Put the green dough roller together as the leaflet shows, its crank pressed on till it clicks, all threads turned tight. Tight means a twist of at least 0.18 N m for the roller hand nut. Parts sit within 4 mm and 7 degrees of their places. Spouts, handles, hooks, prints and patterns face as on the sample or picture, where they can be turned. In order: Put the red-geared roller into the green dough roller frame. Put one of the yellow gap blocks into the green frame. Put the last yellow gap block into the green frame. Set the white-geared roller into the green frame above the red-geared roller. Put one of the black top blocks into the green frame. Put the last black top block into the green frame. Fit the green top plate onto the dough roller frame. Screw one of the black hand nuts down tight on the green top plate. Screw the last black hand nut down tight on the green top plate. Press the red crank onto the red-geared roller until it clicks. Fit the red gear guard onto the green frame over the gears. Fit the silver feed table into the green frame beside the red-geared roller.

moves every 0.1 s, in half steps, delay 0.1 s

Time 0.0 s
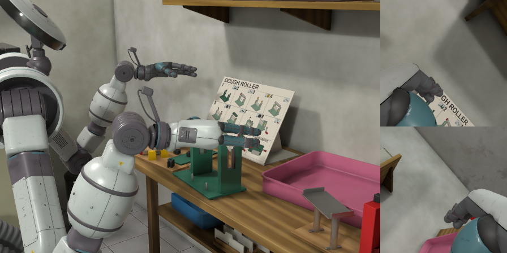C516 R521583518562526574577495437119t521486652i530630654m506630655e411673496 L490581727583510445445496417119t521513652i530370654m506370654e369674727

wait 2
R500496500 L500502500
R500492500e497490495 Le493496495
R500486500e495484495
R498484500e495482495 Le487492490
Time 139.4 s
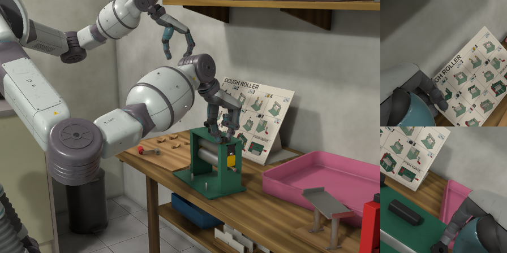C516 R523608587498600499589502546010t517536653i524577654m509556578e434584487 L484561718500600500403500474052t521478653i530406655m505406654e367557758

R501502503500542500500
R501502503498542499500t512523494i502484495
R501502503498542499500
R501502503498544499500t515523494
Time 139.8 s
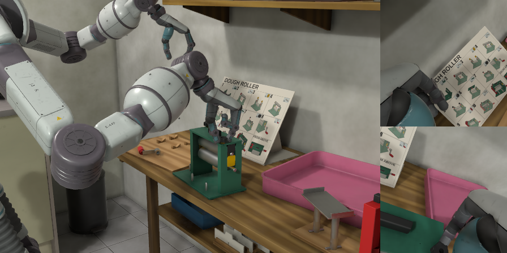C516 R523607587498600500598502522010t515536653i524577654m509556578e434587491 L484561718500600500403500474052t521478653i530406655m505406654e367557758

R504502501498544499500
R504502499498536499500
R503502499498524499500
R503502499498518499500
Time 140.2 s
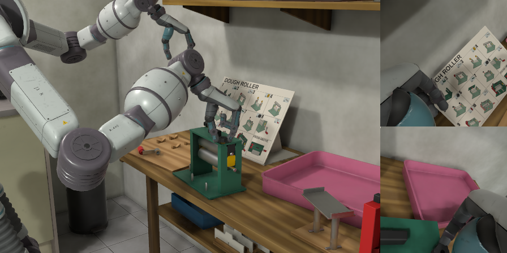C516 R523607587499600500600501495010t519536653i524576654m509556578e435592498 L484561718500600500403500474052t521478653i530406655m505406654e367557758

R503502499500516500500
R503502499500516500500
R503502499500516500500t513523493i501485495
R503502497497518501500
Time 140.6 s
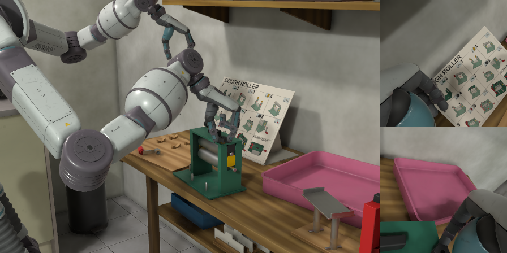C516 R522607587499600501599501486010t518536653i524576654m509556578e436594501 L484561718500600500403500474052t521478653i530406655m505406654e367557758

R503502497497518501500
R503502499500518500500t515524493i502486495
R500500500500498500500
hold
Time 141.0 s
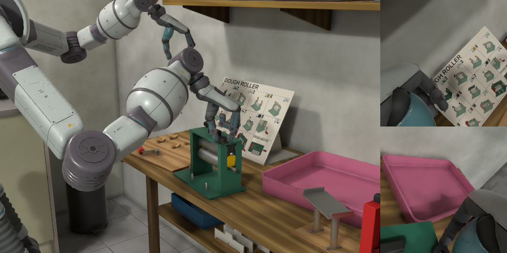C516 R523607587499600501597501477010t517535653i524576654m509556578e437595504 L484561718500600500403500474052t521478653i530406655m505406654e367557758

hold
hold
hold
Rt511518496i501489497
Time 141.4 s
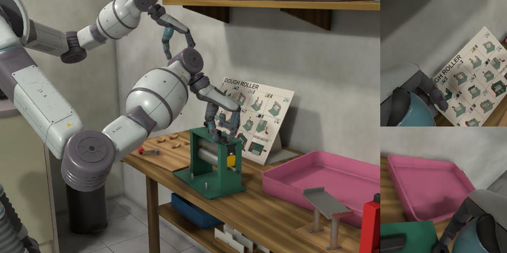C516 R522607587499600500598501482011t519535653i524577654m509556578e436594502 L485561718500600500403500474052t521478653i530406655m505406654e367557758

R503498499t504506499i500496499
Rt500499500i500501500
R502496501
Rt501500500i500501500
Rt501500500i500501500
Rt502499500i500503500
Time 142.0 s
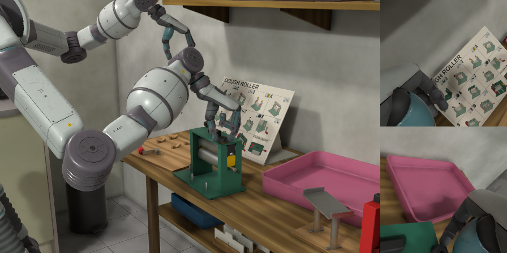C516 R523607587499600500598501481014t518532654i524578654m509556578e437594503 L485561718500600500403500474052t521478653i530406655m505405654e367557758

Rt503495499i499507500m500499504
Rt503492499i498509500m500498509
Rt504493499m500498509
Rt501497500i499504500m499499509
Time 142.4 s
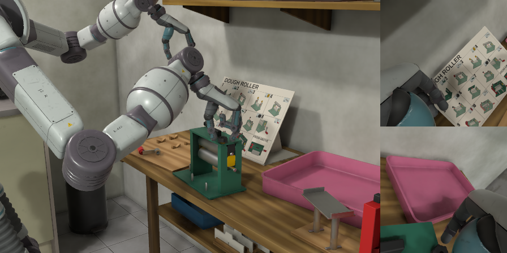C516 R523607587499600500598501481025t521525653i522587654m509554586e437594503 L485561718500600500403500474052t521478653i530406655m505406654e367557758

R497490497i500503500m499500506 L495510496
R491470495t499498500i499505500m500500503 L485528488
R487458500499492496500t500496500i499506500m500501502 L471550481
R482460510498482493500 L459570473
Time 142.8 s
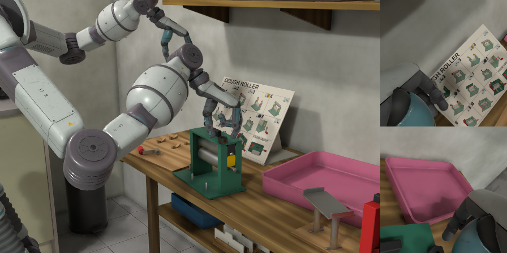C516 R522603586499600500598501481028t521524653i522591654m509554591e437594503 L483565716500600500403500474052t521478653i530406655m505405654e365558759

R481472517499472491500 L452582468
R482480521498466489500m500500501 L451586466
R482486521498464487500 L451586466
R481490523500464487500 L452588466
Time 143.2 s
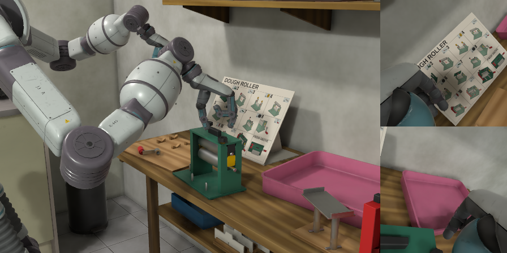C516 R518597590507600499600493502033t521521653i521595654m509555593e437591498 L473582710500600500404500474052t521478653i530406655m505405654e355566759

R481488523500464487500e486482461 L452588468e447528500
R483488524500464487500 L451588466e449526499
R481488523498462487500 L450586468e451526495
R482490521498462487500 L451588466e452530492
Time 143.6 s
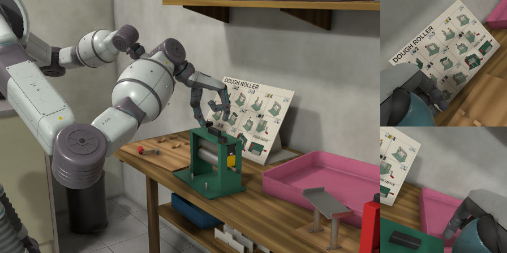C516 R515595595516599500595484528033t521521653i521595654m509554593e434587491 L463600703500600500404500474052t521478653i530406655m505405654e344572759

R484486522500464487500 L452586466e454528492
R484488522502464488500 L451590466
R485490520504464489500 L450586468
R485486520507464487500 L452582468
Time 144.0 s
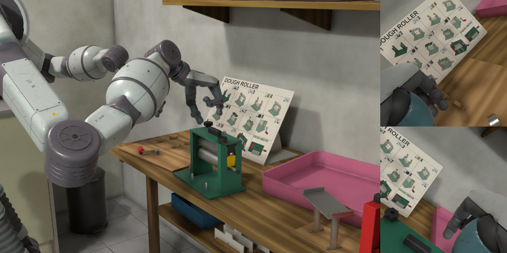C516 R512592601525597506580476555033t521521653i521595654m509554593e432583483 L451621695500600500404500474052t521478653i530406655m505405654e332580756

R485486520507464487500 L459574471
R483488519508464490500 L468558476
R485490520508464490500 L481534487
R487490519510462491500 L493516495
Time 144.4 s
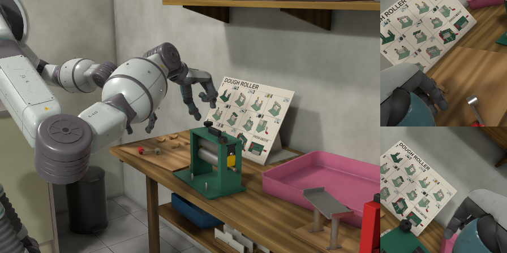C516 R508589606531594517561467572033t521521653i521595654m509554593e429577477 L444633690500600500404500474052t521478653i530406655m505405654e326585754

R486488521510462491500
R487488519510464491500 L500500500
R487488519512464491500
R487490519510464491500
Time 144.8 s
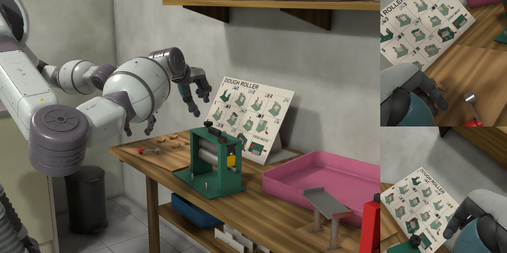C516 R506587610531591529540460582033t521521653i521595654m509554593e429572473 L444633690500600500404500474052t521478653i530406655m505405654e325585754

R487490519510464491500
R489490519510464491500
R492490518509468493500
R493492514506474494500
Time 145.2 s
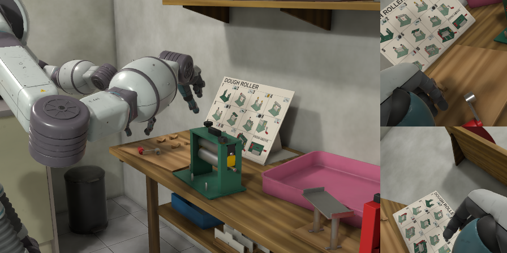C516 R503585614528586542515453587033t521521653i521595654m509554593e431566471 L444633690500600500404500474052t521478653i530406655m505405654e325585754

R495494509505484498500
R499496504503492499500
hold
R500500500
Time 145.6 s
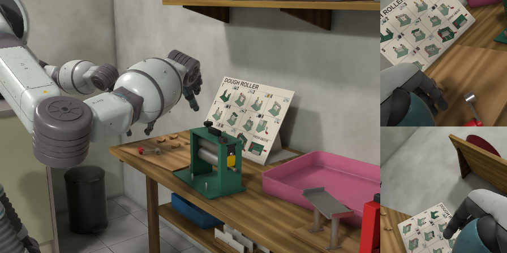C516 R502584616526584547504450587033t521521653i521595654m509554593e432567473 L444633690500600500404500474052t521478653i530406655m505405654e325585754

hold
L505512493t500495500i500503500m500503500
L510534482500502500500t500494500i500505500m500505500
L513554475t500494500e515526480
L514560479t500496500i500505500m500505500
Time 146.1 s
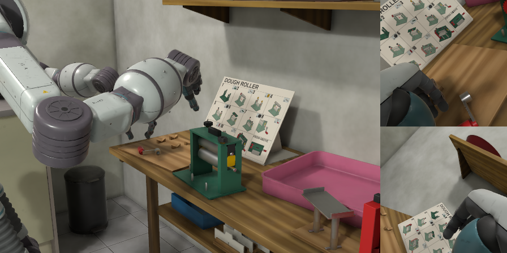C516 R502584616526585547505451587033t521521653i521595654m509554593e432568473 L446639687499600500403499474043t522473653i530410655m506410654e327588751

L509554486500500500500t500496500i500505500m500505500
L503550492i500505500m500505500
L501534496t500496500i500505500m500505500
L500516500t500496500i500505500m500505500
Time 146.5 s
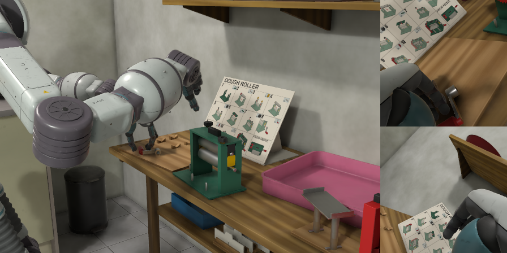C516 R502584616526585547505451587033t521521653i521595654m509554593e432567473 L447649685499600500403499474034t522469653i530415655m506415654e328592749

L500502500t500496500i500505500m500505500
Lt500496500i500505500m500505500
Lt500496500i500505500m500505500
Lt500496500i500505500m500505500
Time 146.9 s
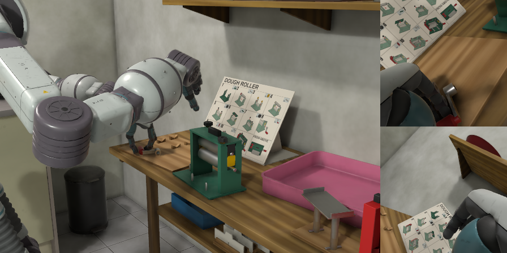C516 R502584616526585547505451587033t521521653i521595654m509554593e432567473 L447650685499600500403499474023t522465653i530422655m506421654e327593748

Lt499500500i500503500m500505500
Lt500495499i500503499m500501500
Lt501486496i499508497m500503498
Lt502477493i499513495m501505497
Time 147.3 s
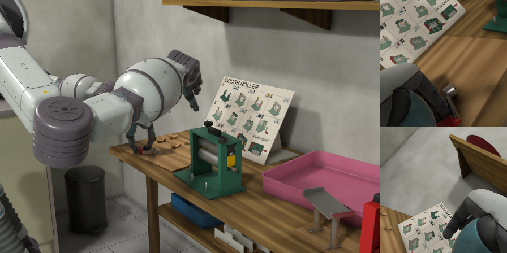C516 R502584616526585547505451587033t521521653i521595654m509554593e432567473 L447650685499600500403499474021t522465654i530424655m505424655e327593748

Lt502476492i499514495m501507497
R494498504502496501500 L500488500i500515495
R485496514504488499500 L500468500500502500500
R472494524507480498500 L501454498503510497500m500508497
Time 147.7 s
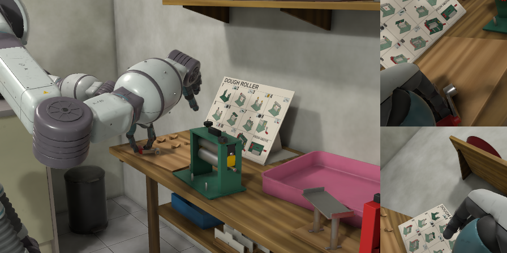C516 R501583617525584548503450586033t521521653i521595654m509554593e432568473 L447648685499600500403499475018t522462653i530424654m506423654e327593748

R463492534510472497500 L501452496506522494500
R456490540512466496500e510542537 L502456494509530493500
R453488543514464496500 L501460496510534491500
R455488544513464498500 L502464494508536490500
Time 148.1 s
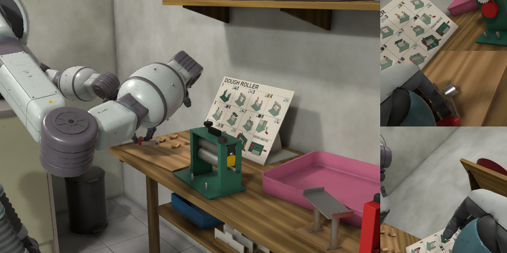C516 R492581625516580558484444581033t521521653i521595654m509554593e433575478 L447639685504600505401505491018t522462653i530424654m506423654e327588752

R455490544513464500500 L501466496508536488500e490456528
R455490544513464500500 L504464495508536488500e493454527
R455490544512464502500 L501464496508536490500
R453488543512464502500 L501466496508536490500
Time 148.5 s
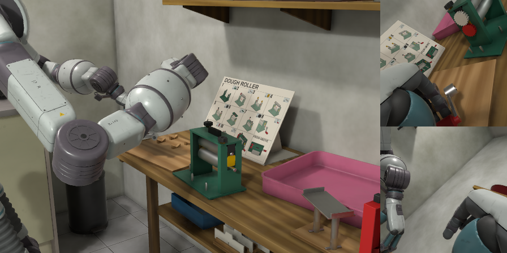C516 R481578635498573569462436567033t521521653i521595654m509554593e437587493 L448630684515598510403513521018t522462653i530424654m506423654e326577759

R453492543512464502500 L501468496510534491500
R455492544512464502500e526528571 L503464497510534489500
R458490547512464502500e529522574 L501464496508536488500
R458490547511464504500 L501464498508536490500
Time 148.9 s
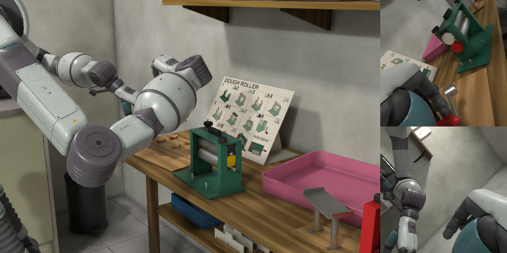C516 R472577643481567572449431551033t521521653i521595654m509554593e440592504 L449624683525596512411517542018t522462653i530424654m506423654e325572762

R458488549511464504500 L503464499508536490500
R459488549509464503500 L503466497508536490500
R461488550509464505500 L503466497506536489500
R466490543509470505500 L501466498504536489500
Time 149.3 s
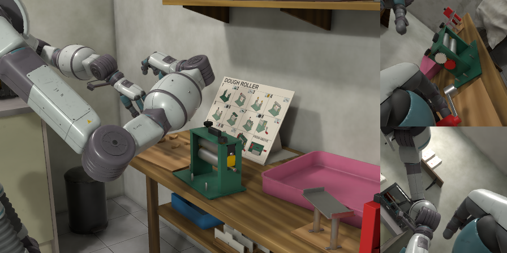C516 R461573655458560568440425528033t521521653i521595654m509554593e446597526 L450615682536593510429521568018t522462653i530424654m506423654e324560767

R473494535507476505500 L500466500502536488500
R483494519504486501500e511498536 L502466501500536487500
R493496508502494501500e506494513 L503466499496536486500
L504466499496534488500
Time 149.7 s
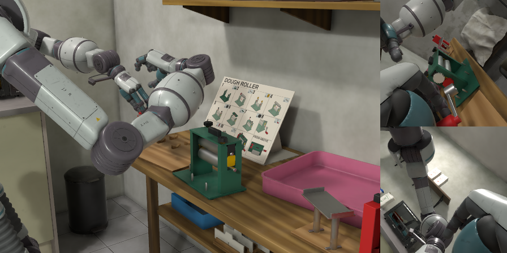C516 R456572660449557565438424518033t521521653i521595654m509554593e448598535 L451609682546589502448525582018t522462653i530424654m506423654e323553769

L504468501496532488500
L506470502493532489500
L503470503494534487500
L506466502494536487500
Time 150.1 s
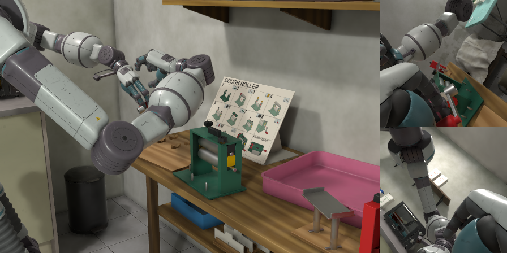C516 R457572659449556565438423518033t521521653i521595654m509554593e448598535 L452601681553583485475532591018t522462653i530424654m506423654e323546771

L504466499494536487500
L504466499494536487500
L504468499495536485500
L506466500496536486500
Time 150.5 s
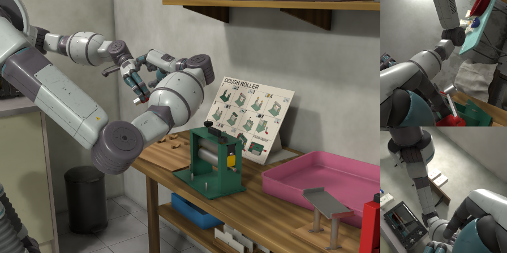C516 R457572659449556565438423518033t521521653i521595654m509554593e448598535 L452593680555577468503537593018t522462653i530424654m506423654e325551770

L508468501496536486500e534518493
L508468501496536488500e541516493
L506468500496536488500e543516492
L506470500496534488500e541516491
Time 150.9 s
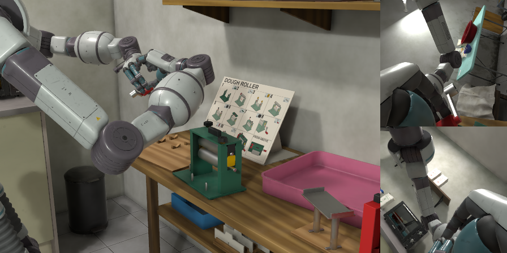C516 R457572659449556565438423518033t521521653i521595654m509554593e448598535 L453586680552570451530538587018t522462653i530424654m506423654e332555768

L506476500497526490500
L504486499498516495500
L501494498499508497500
hold
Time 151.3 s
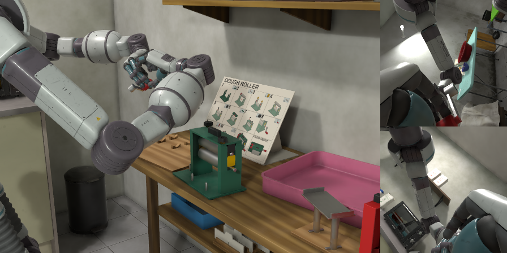C516 R457572659449556565438423518033t521521653i521595654m509554593e448598535 L454582679549566443543538581018t522462653i530424654m506423654e337557767

hold
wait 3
L502502501
hold
hold
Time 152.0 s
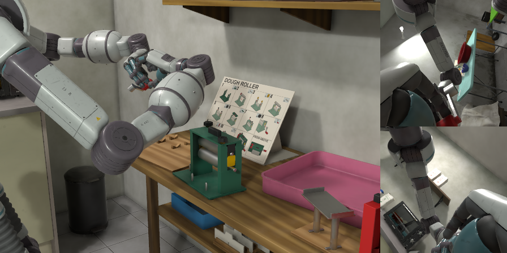C516 R457572659449556565438423518033t521521653i521595654m509554593e448598535 L454582679549566443544538582018t522462653i530424654m506423654e338557767

hold
R482518504501498498500t500503500i500498500
R465534509t500505500i501496500
R459542515501498498500
R461536520501498496500t500504500i501496500
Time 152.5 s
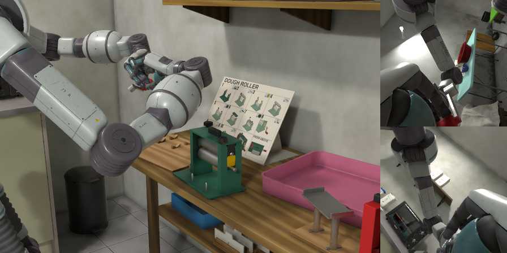C516 R452577661449557565438424517029t521524653i522592654m509554593e445601535 L454583679549566443543538582018t522462653i530424654m506423654e338557767

R469530523t500503500i500496500 Lt503478493
R477526524t500503500i500496500
R488516515t500503500i500496500
Rt500503500i500496500
